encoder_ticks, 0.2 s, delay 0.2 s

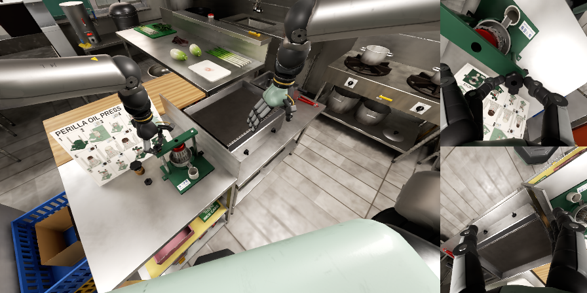R joints -41 138 42 107 -69 29 56, 514 -302 332, 0 0 -100, 0 100 0, 126, tips 0 -75 145, 23 74 147, 0 74 147, -23 74 147. L joints 108 21 -116 87 -73 18 130, 581 131 228, -1 1 -100, -91 42 1, 31, tips 0 26 145, 23 -103 129, 0 -23 147, -23 -99 132. Torso joints 856. Base. Camera 130 -19 727, 61 -15 -78, -24 -97 0
1577,3617,2524,3270,1266,2376,2684,126,0,-75,145,23,74,147,0,74,147,-23,74,147,3277,2289,732,3036,1221,2250,3526,31,0,26,145,23,-103,129,0,-23,147,-23,-99,132,856,0,0,2048

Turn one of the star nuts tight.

1577,3617,2524,3270,1266,2376,2684,126,0,-75,145,23,74,147,0,74,147,-23,74,147,3299,2282,694,3044,1256,2273,3307,13,0,10,140,23,-94,137,0,-3,139,-23,-93,136,856,0,0,2048
